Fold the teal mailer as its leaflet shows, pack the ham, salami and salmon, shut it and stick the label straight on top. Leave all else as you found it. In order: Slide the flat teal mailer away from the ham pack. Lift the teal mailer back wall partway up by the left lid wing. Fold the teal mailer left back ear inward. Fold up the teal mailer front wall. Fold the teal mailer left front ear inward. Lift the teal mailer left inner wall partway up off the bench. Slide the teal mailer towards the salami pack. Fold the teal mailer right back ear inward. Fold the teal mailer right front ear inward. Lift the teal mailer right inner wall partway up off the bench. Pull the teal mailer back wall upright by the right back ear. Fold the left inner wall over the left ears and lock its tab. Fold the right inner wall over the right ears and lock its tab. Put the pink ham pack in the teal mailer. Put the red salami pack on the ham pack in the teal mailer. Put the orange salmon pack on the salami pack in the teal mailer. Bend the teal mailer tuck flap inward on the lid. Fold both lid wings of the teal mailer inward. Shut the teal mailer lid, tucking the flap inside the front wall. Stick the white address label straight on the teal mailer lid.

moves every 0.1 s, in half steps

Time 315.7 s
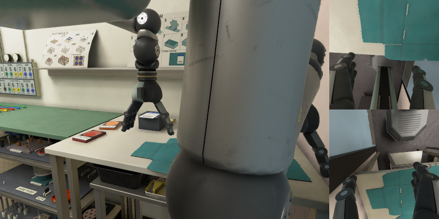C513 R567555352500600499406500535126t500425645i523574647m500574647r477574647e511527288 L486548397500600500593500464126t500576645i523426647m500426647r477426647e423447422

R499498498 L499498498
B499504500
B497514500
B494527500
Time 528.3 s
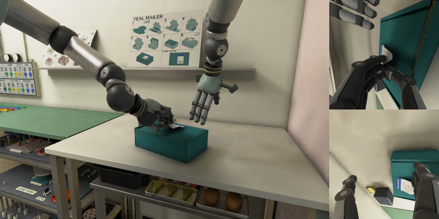C513 R540540430502593536437529428126t500425645i523574647m500574647r477574647e539435338 L499551424553549569470587461000t500505644i523496645m500491647r477498645e408477433

R500498503 L492508494489500508500
hold
hold
hold
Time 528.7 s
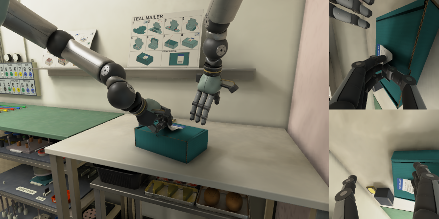C513 R540540430503593537438530428126t500425645i523574647m500574647r477574647e538435338 L498553424551555567467584457000t500505644i523496645m500491647r477498645e405481433

L503498494
L509498492
L511498489
L511498489
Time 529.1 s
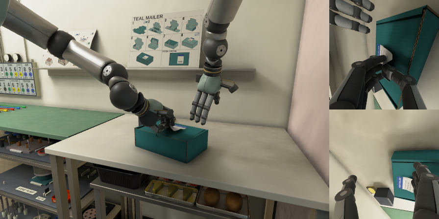C513 R540540431503593537438530428126t500425645i523574647m500574647r477574647e538435338 L501553422551555567467584456000t500505644i523496645m500491647r477498645e406482432

L510498490
L510498490
hold
hold
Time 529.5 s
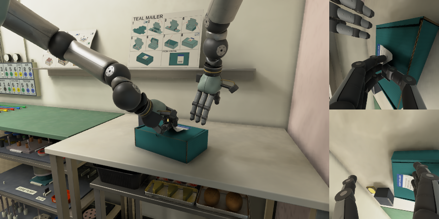C513 R540540430503593537438530428126t500425645i523574647m500574647r477574647e538435338 L503553420551554567467584457000t500505644i523496645m500491647r477498645e408482430

hold
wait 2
L494498500
hold
hold
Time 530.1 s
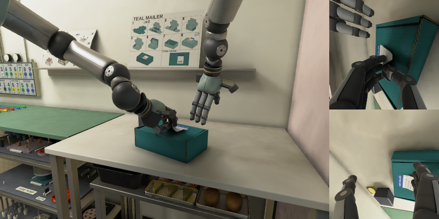C513 R540540431503593537438530428126t500425645i523574647m500574647r477574647e538435338 L502553420551554567467584457000t500505644i523496645m500491647r477498645e408482430

hold
R477502531494500494500
R456506563490500487500
R442508580489500486500
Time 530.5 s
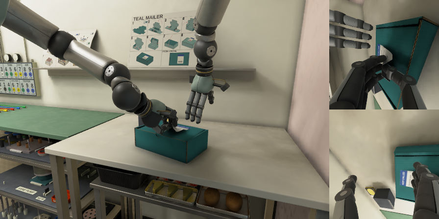C513 R536541437507594533439530427126t500425645i523574647m500574647r477574647e533436348 L503552420551554567467584457000t500505644i523496645m500491647r477498645e408482430

R446512576490500484500
R449526565489500483500e412526599
R456540546490502484500e409538582
R473536524494500491500e440536551
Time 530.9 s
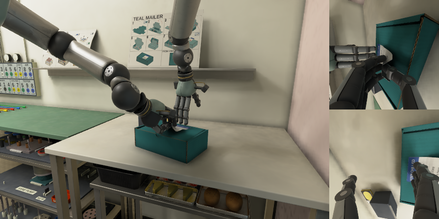C513 R525548452518595525442530424126t500425645i523574647m500574647r477574647e515441367 L502553421551554567467584456000t500505644i523496645m500491647r477498645e408482430

R490526504
R500522497
R501522496 Lt500498499m500508497
L501494501t500499500m500503499
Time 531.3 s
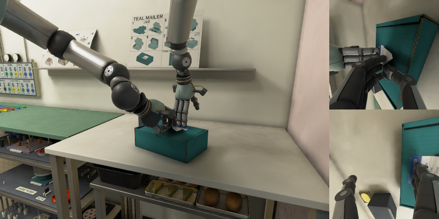C513 R525551453517596523442529424126t500425645i523575646m500575647r477574647e512445370 L502552420551554567467584457000t500505644i523496645m500491647r477498645e408482430

R499518496 L503492503t500500499m500499500
R499518496 L503494503t500501500i500499500r500499500
Ri500499500m500499500 Li500498500m500499500r500498500
L500498500t500502500m500499500
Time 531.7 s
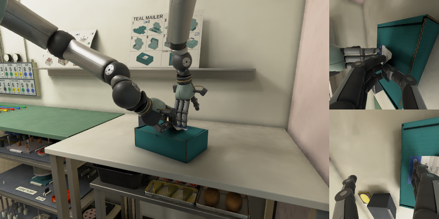C513 R525551453517596522442528423126t500425645i523574646m500574646r477574647e511445371 L503552421551554567467584457000t500506644i523495645m500489647r477497645e408482430

Lt500504500i500496500m500497500r500496500
Lt500510500i500492501m500493500r500491501
Ri500499501 Lt500513500i500490501m500493500r500490501
Lt500513500i500493501m500496500r500491501
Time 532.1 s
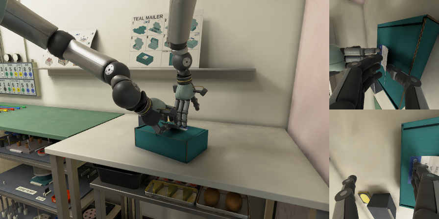C513 R525551453516596522442528423126t500424645i523574646m500574646r477574647e511445371 L503551421551554567467584457015t500515644i523486645m500483647r477488646e408482430

Lt500511500i500497501m500499500
L501498499i500499501m500501500
Rm500499501
Lt500501501
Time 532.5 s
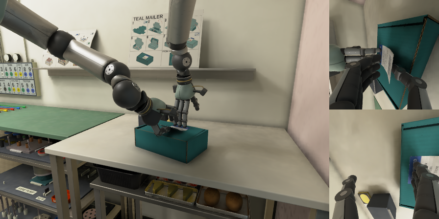C513 R525551453517596522442528423126t500424645i523574647m500574647r477574647e511445371 L503551421551554567467584457023t500524644i523484646m500483647r477484646e408482430

Lt500499501
Lt500497501
Lt500496500
Lt500496500
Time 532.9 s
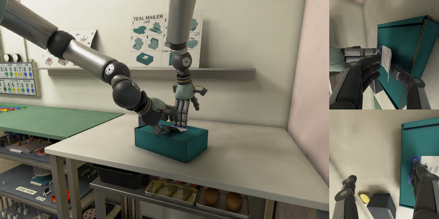C513 R525551453517596522442528423126t500424645i523574647m500574647r477574647e511445371 L503551421551554567467584457020t500521645i523484646m500484647r477484646e408482430

L497500494t500496500
L492500489
L487500482t500497500
Rm500498500 L486498480t500498500
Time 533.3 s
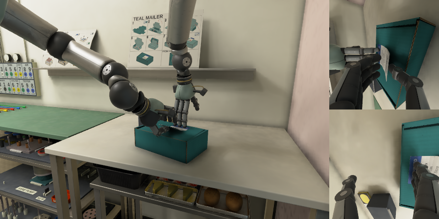C513 R525551452517596522442528423126t500424645i523574647m500575647r477574647e511445371 L501551419551554566467584457017t500518645i523484646m500484647r477484646e407483430

L486498483
L486500483t500501500
L489500486t500501500
hold
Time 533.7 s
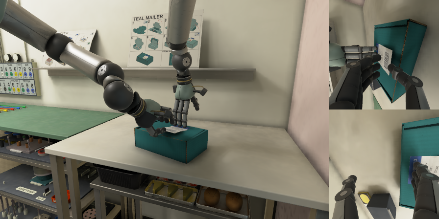C513 R525551452517596522442528423126t500424645i523574647m500574646r477574647e511446371 L498551415551554567467584457017t500518645i523484646m500484647r477484646e406484430

hold
hold
R501504501 L477508474
R503492506 L456522453499500501500
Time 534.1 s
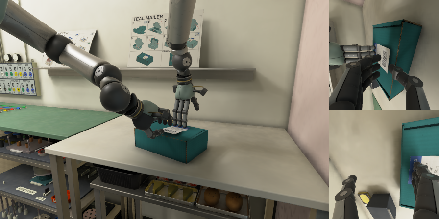C513 R525551453517596522442528423126t500424645i523575646m500573646r477575646e510445371 L495553411551555566467584456017t500518645i523484646m500484647r477484646e406485429

R500492514i500498501m500500501 L461544457
R496496516 L477562477
R494508508i500500499m500501500 L497570497499500501500
R494514497 L508564511
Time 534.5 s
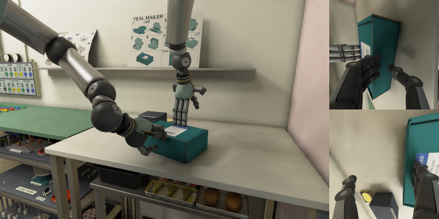C513 R525551456518595524443530424126t500424645i523574646m500574647r477574647e509446372 L492566408550556566466583456017t500518645i523484646m500484647r477484646e409487426

R482516479i500499500 L507538513
R468516459 L503512506
R459518447 Li500499500
R458518446m500510496e537506472 Lr500499501
